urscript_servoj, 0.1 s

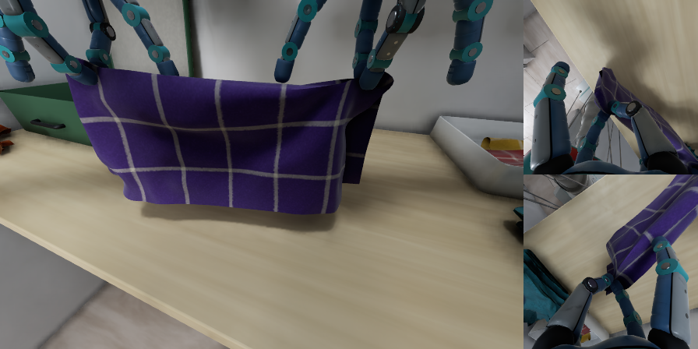R joints 115 45 -93 115 -67 72 -93, 360 -75 997, 0 0 -100, 100 0 0, 0, tips 0 -4 124, 75 0 122, 0 8 124, -76 0 122. L joints 109 65 -92 125 -71 75 78, 361 184 995, 0 0 -100, 100 0 0, 0, tips 0 3 122, 75 0 122, 0 -8 121, -76 0 122. Torso joints 405. Base. Head 4 34. Camera 166 6 1015, 83 6 -56, 7 -100 0
servoj([2.0102, 0.7810, -1.6167, 1.9987, -1.1733, 1.2503, -1.6230]) # right
rq_move(255) # right
set_thumb([0.000, -0.004, 0.124]) # right
set_index([0.075, 0.000, 0.122]) # right
set_middle([0.000, 0.008, 0.124]) # right
set_ring([-0.076, 0.000, 0.122]) # right
servoj([1.9062, 1.1300, -1.6032, 2.1801, -1.2375, 1.3140, 1.3604]) # left
rq_move(255) # left
set_thumb([0.000, 0.003, 0.122]) # left
set_index([0.075, 0.000, 0.122]) # left
set_middle([0.000, -0.008, 0.121]) # left
set_ring([-0.076, 0.000, 0.122]) # left
set_torso([0.405])
set_base([0.000, 0.000, 0.0000])
set_head([0.0698, 0.5944])

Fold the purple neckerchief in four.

servoj([2.0124, 0.7806, -1.6204, 1.9988, -1.1714, 1.2473, -1.5894]) # right
set_thumb([0.000, 0.027, 0.098]) # right
set_index([0.076, 0.000, 0.122]) # right
set_middle([0.000, -0.031, 0.086]) # right
set_ring([-0.075, 0.000, 0.122]) # right
servoj([1.9061, 1.1307, -1.6030, 2.1804, -1.2374, 1.3142, 1.3594]) # left
set_thumb([0.000, -0.022, 0.101]) # left
set_index([0.075, 0.000, 0.121]) # left
set_middle([0.000, 0.024, 0.092]) # left
set_ring([-0.075, 0.000, 0.121]) # left
